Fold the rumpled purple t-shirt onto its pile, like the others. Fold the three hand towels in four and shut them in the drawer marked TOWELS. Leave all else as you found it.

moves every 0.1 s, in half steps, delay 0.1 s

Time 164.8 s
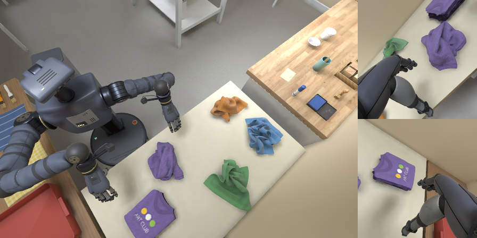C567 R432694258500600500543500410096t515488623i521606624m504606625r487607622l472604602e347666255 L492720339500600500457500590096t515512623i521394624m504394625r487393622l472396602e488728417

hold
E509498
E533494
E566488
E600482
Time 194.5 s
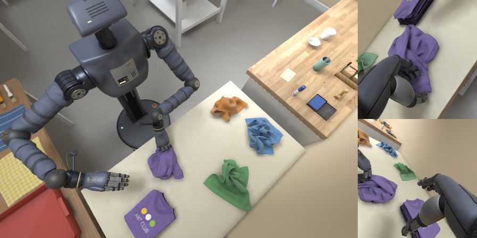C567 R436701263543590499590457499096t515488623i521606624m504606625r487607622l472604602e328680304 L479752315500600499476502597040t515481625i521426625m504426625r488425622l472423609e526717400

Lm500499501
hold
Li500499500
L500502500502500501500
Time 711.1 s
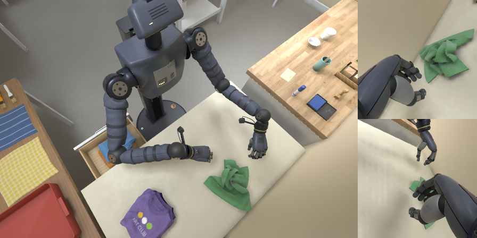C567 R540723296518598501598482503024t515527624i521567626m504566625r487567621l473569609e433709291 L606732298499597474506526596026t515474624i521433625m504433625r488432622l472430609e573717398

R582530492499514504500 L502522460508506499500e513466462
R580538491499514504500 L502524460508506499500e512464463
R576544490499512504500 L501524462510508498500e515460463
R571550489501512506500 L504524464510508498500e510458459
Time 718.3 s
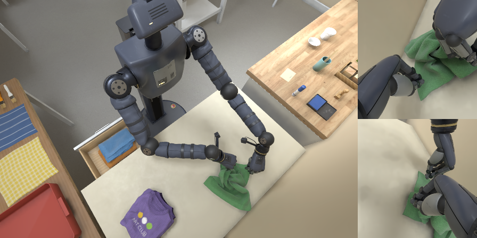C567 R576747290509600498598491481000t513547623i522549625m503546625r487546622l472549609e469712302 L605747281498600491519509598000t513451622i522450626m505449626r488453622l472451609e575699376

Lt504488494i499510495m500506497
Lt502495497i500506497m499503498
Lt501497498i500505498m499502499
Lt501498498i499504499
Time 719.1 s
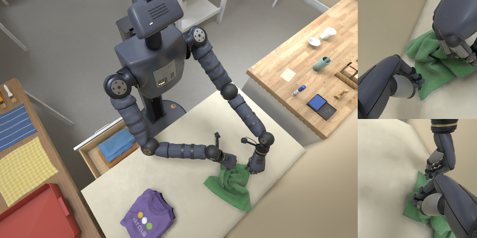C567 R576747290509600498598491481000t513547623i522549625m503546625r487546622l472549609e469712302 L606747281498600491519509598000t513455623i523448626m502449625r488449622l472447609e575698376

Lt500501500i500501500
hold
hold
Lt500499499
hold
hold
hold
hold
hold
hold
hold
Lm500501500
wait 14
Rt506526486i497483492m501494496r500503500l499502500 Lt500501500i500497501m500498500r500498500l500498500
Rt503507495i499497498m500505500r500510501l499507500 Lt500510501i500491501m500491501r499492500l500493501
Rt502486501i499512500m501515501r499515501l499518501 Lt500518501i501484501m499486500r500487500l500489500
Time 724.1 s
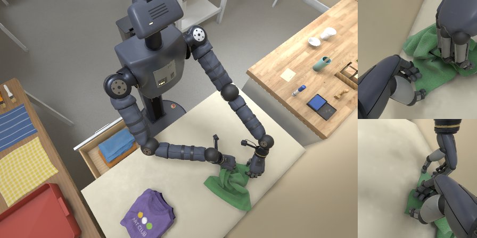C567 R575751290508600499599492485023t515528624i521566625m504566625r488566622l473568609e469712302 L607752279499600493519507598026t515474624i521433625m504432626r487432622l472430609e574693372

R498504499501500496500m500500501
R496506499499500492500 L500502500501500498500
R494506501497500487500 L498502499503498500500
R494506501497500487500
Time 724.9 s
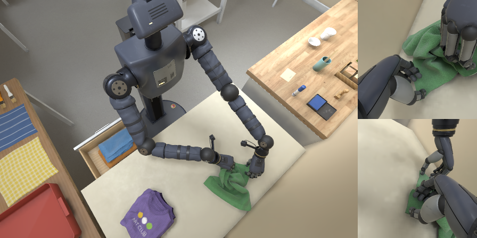C567 R575752290517599497597483485023t515528624i521566625m504566626r488567622l473568609e464715303 L607752279499600494518506598026t515474625i521433625m504432626r487432622l472430609e573693371

Rm500500499
L501506498
R500506500t499499500 L501508498
R500508500t499499501 L500510500t499500499
Rt499498501 L500512500
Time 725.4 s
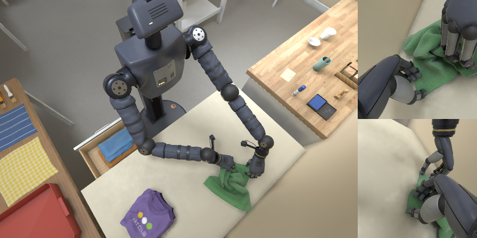C567 R575752290517599497597483485023t515528624i521566625m504566625r488567622l473568609e464715303 L607752279499600494518506598026t515474625i521433625m504433626r487432622l472430609e573692370

R500508497
R500510497 L500512500
Lm500500499
R501510498m500499501
Rt500497500
Rr500499500
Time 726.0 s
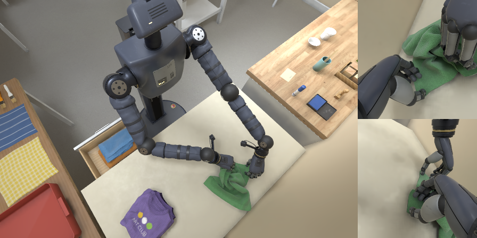C567 R575752290517599497597483485023t515528624i521566625m504565626r487566622l473568609e465715303 L607752279499600494518506598026t515474624i521433625m504433625r487432622l472430609e573692370

hold
Rt500497501
R500510497t500502501i500497500m500495500r500495500l500496500 Lt500497501i500504500m500503501r500505500l500505500
Rt500504500i500496500m500494500l500495500 L500512500i500505500m500504501r500506500
R500512497t500505500i500496500m500494500r500494500l500495500 L500514500t500496500i500505500m500505500r500506500l500506500
Rt500505500i500496500m500494500r500494500l500495500 Lt500494500i500506500m500506500r500506500l500506500
Rt500504500i500496500m500494499r500494500l500495500 Lt500494500i500506500m500506500r500506500l500506500
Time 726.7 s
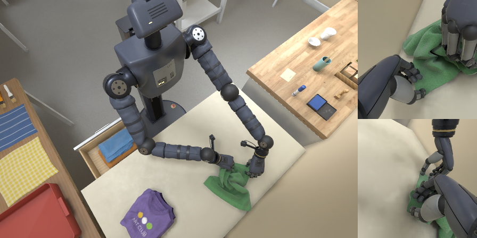C567 R575752290517599497597483485015t515532624i521563625m504561626r487562622l473563609e465715303 L607752279499600494518506598020t515472625i521437626m504436626r487438622l472436610e573691370

Rt500505500i500495500m500494499r500494500l500495500 L500514500t500494500i500506500m500506500r500506500l501506500
Rt500505500i500495500m500494500r500494500l500495500 Lt500499499i500507499m500506499r500506500l501506500
R500514497t500505500i500495500r500494499l500495500 Li500508499m500507499r500506500l500506500
R500514497502502501500t500506500i500495500m500499500r500493499l500495500 Lt500499499i500507499m500506499r500506500l500506500
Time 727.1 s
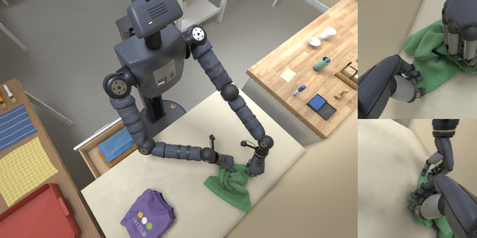C567 R575752290517598497597482486005t514536625i522557626m504555626r487555622l473556609e465715303 L607752279499600494518506598011t515470625i521443626m504444626r487446622l473444610e573691370

Rt501508499i499494500m500500499r500494499l500495500 Li500507499m500505500r501506499l500506500
R497514497t501506499i499493499r500495500l500495500 Li499503499m500505500
Rt501504499i499491498 Lm500505500
Rt502517494i499489496m501495498r501497499 Lt501490498i499507498m501502499
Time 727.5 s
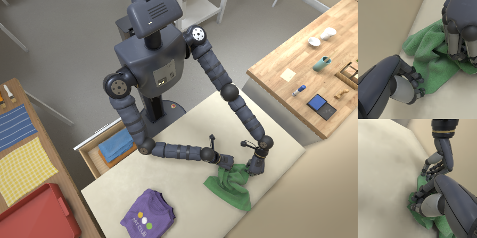C567 R575752290518598497597482485003t514538626i521555627m504556626r487551622l472551609e465715303 L607752279499600494518506598008t514471624i522447626m504449626r488453621l472451610e573691370

Rt504531487i498483493m501492497r502494498 Lt503477493i499514495m501504497
Rt505539479i498481490m501489495r502493497 Lt504465485i498521491m501507495
R498514499 L502514501t504467484i498519490m501509495
R500514497502500501500
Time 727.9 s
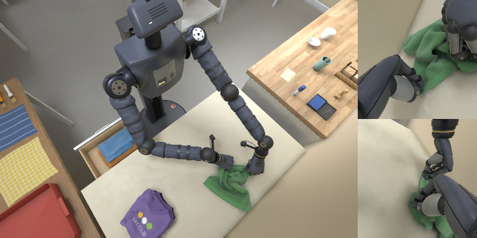C567 R575752290517598497597482485000t512544624i519549625m505551624r488547621l473549609e465715303 L607752279499600494518506598000t516461623i521454624m504451625r488453621l472451610e573691370

R500512497t507532482
Li498518491m498510495
hold
Li498519490m500510495
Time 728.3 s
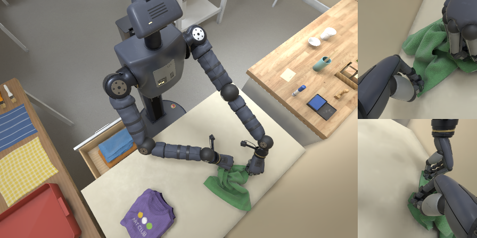C567 R575752290517598497597482485000t513547623i521550625m505552624r489544620l473549609e464715303 L607752279499600494518506598000t515460622i521453625m505451625r488453621l472451610e573691370

R501514498 L502514501t505471485i497520489m503510495
Rm500491496
Li497520490
R500512497
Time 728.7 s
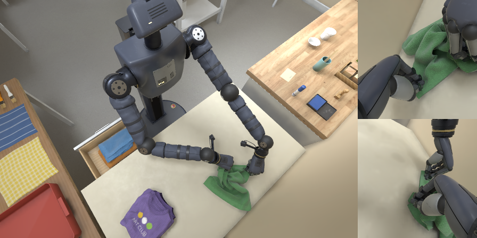C567 R575752290518598497597482485000t513548623i521550625m504552624r489543620l473549609e465715303 L607752279499600494518506598000t515457622i522452625m504452625r488453621l472451610e573691370

Lm502511494
hold
L500514503503500500500t505472485
Lm503510495
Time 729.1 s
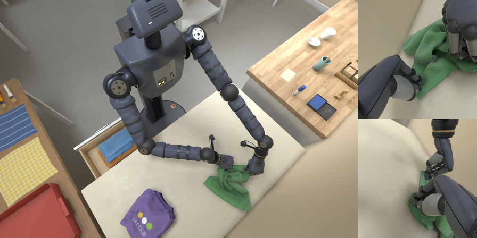C567 R575752290518598497597482485000t512548622i521550625m503552624r489543620l473549609e465715303 L607752279499600494518506598000t514457622i521453625m502453625r488454621l472451610e573691370

L502516501
hold
Lt505471485
hold
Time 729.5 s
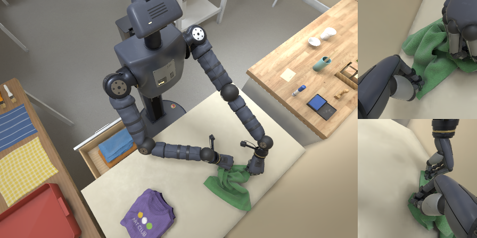C567 R575752290518598497597482485000t512548622i521549625m503552624r489543620l473549609e465715303 L607752279500600494519506598000t514457622i521453625m503454625r488454621l472451610e573691369

L500514503
R500506497 L502508504
R497496497 L502500507
R493486499 L501488508
R492478501 L500478510
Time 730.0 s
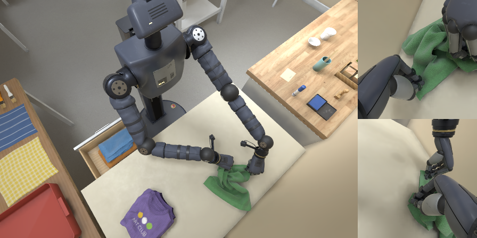C567 R575752290517599497597483485000t512548622i521549625m503553624r489543620l473549609e464715303 L607752279500600494518506598000t513457622i521453625m502453625r488454621l472451610e573693371

R493476502 L496476507
R497482500 L498484506
R500492500
R500498500
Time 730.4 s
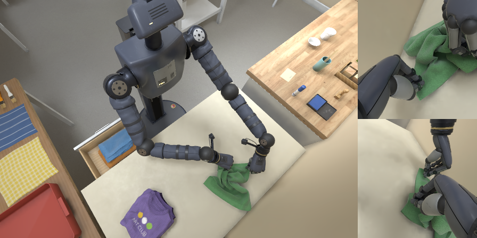C567 R573747290517599497597483485000t512549622i521549625m503553625r489543620l473549609e463715302 L607748281499600495518505598000t513457622i521453625m503453625r488454621l472451610e575696375

hold
hold
hold
hold
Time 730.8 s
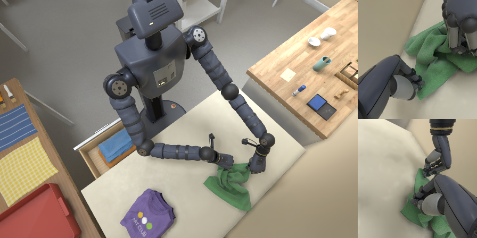C567 R573747290517599497597483485000t512550622i521549625m503553625r489543620l473549609e463715302 L607748281499600495518505598000t513457622i521453625m503453625r488454621l472451610e575696375

hold
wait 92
R487486500500500497500 L500490503
R474472500t506519490i498490495m501496497r499506501l498505501 L502478507497498500500
R462462499499498494500t503493501i500511502m501511501r498520503l497515502 L502470510
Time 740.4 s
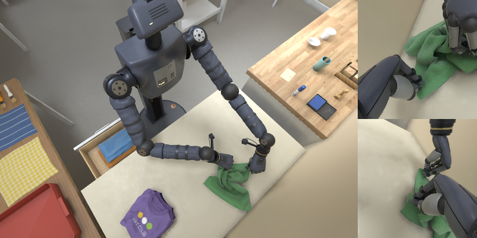C567 R573746290517598497597482485000t512550622i521549625m503553625r489543620l473549609e462715302 L607747281499600495518505598000t513456622i521453625m502453625r488454621l472451610e575696375

R455456502499498492500t504477502i501522501m500522501r498530503l500527500 L503466513496498502500
R455452502503500490500t504472503i500525500m500517501r500522501 L503462513496496502500
R459452500507504488500t501474502m500513500r501510499 L501464514496496502500
R462460499516510487500r501508499l501506499 L501468511496498502500
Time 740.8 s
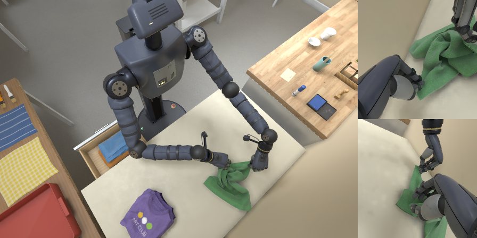C567 R564737290523597498596476485024t515531624i521568626m503572626r487570623l471573610e452715299 L607740283499600492516508598000t513456622i521453625m502453625r488454621l472451610e578699380

R466464498521514487500 L501472511497498500500
R471468497524516486500 L501476511497498500500
R473472498526516485500r500501500l500501500 L500478510497498500500
R473474498526516485500 L501478508496498502500
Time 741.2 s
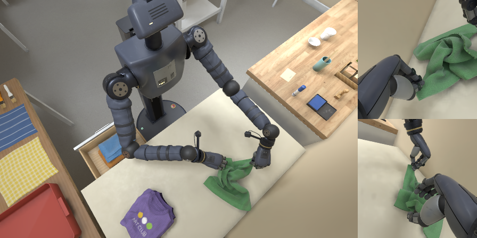C567 R557728290534594509591470473045t515517625i521577625m504577626r488578622l472579609e443717299 L607734286499599489514511598000t513456622i521453625m502453625r488454621l472451610e579701384

R473474498526516485500 L501480508496498502500
R476474498526516485500 L501480508497498500500
R477476499526516485500 L501480508497498500500
R482476500526516485500 L500480510496496502500
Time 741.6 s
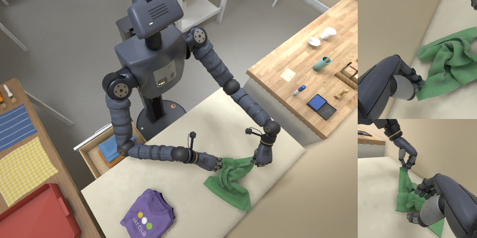C567 R552722290546586521583466456045t515517625i521577625m504577626r488578622l472580609e436721303 L607729287498599486513514598000t513456622i521453625m502453625r488454621l472451610e580702386

R483476502526516485500 L500480510
R486476504526516485500 L500478510497498500500
R488476505526516485500 L500476510496498499500
R491474505526518485500 L500478510494498501500
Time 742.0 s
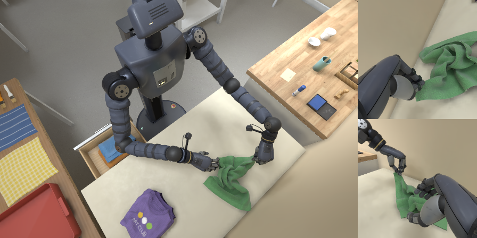C567 R548717291559575530573467440045t515517625i521577625m504577626r488578622l472580609e432725308 L607725289498599484511516598000t513456622i521453625m502453625r488454621l472451610e581703389

R492474506524518483500 L500478510494496501500
R492474506524516483500 L498476512494496501500
R494474508526516485500 L498476512494496501500
R494474508526516485500 L498474512494496501500
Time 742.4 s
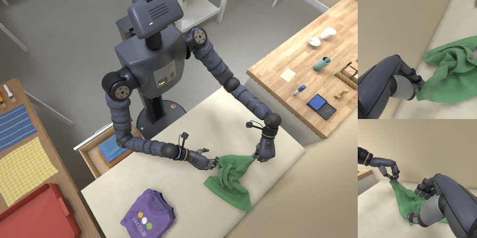C567 R547711292571561535560472425045t515517625i521577625m504577626r488578622l472580609e431729316 L607720291498598480508520598000t513456622i521453625m502453625r488454621l472451610e582705392

R494474508526516485500 L498476512494496501500
R492474506526516485500 L498476512494498501500
R494474508526516485500 L498474512494498501500e496508507
R495474506524516483500 L500472513494496501500
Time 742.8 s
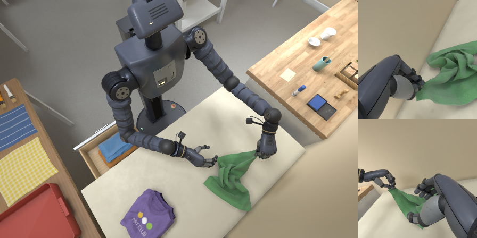C567 R546704294582545536548482414045t515517625i521577625m504577626r488578622l472580609e434734325 L607714294499597475506525597000t513456622i521453625m502453625r488454621l472451610e583706395

R493476505524516483500e512512539 L498474512494496501500
R493478505523516485500e502506523 L498476512494496501500
R496480505520514488500e500504513 L498478509494498501500
R497482503516510490500e502502510 L499482507497498500500
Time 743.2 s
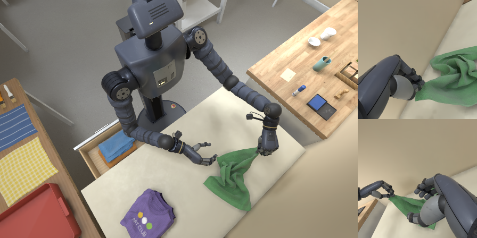C567 R545698295590529532535493407045t515517625i521577625m504577626r488578622l472580609e436736333 L607709296499596471503529596000t513456622i521453625m502453625r488454621l472451610e582707397

R499488502512508492500e502502507 L501488506497498500500
Re500500503 L499494504
L499498502
hold
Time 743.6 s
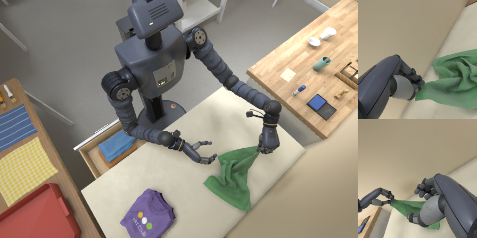C567 R544695295594521529529500404045t515517625i521577625m504577626r488578622l472580609e437737335 L607706297499595469502531595000t513456622i521453625m502453625r488454621l472451610e583708398

R500500500
hold
hold
hold
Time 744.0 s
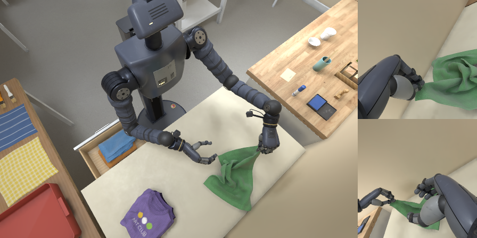C567 R544695295594521529529500404045t515517625i521577625m504577626r488578622l472580609e437737335 L607706297499595469502531595000t513456622i521453625m502453625r488454621l472451610e583707398

hold
hold
hold
hold
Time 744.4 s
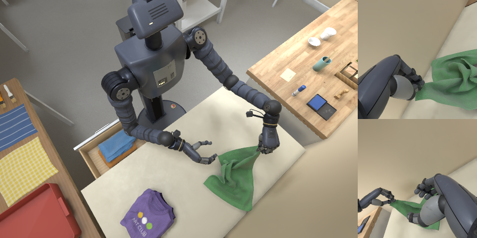C567 R544695295594521529529500404045t515517625i521577625m504577626r488578622l472580609e437737335 L607706297499595469502531595000t513456622i521453625m502453625r488454621l472451610e583707398

hold
hold
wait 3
L505500507493498499500
L511500512483496499500
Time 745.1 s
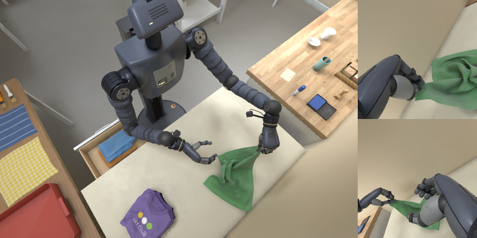C567 R544695295594521529529500404045t515517625i521577625m504577626r488578622l472580609e437737335 L607706297499595469502531595000t513456622i521453625m502453625r488454621l472451610e583707398

L513498519473496498500
L516494521468496497500
L517492524467496499500
L515490523466496498500
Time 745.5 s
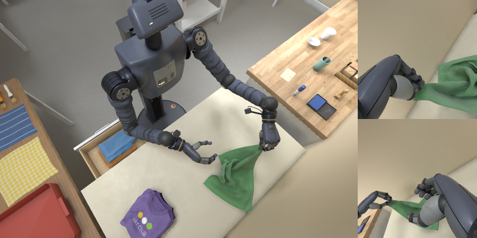C567 R544695295594521529529500404045t515517625i521577625m504577626r488578622l472580609e437737335 L609705300502588453500547588000t513456622i521453625m502453625r488454621l472451610e580714405

L513488521466494498500
L511486522466494498500
L508484519466494498500
L506482518468496497500
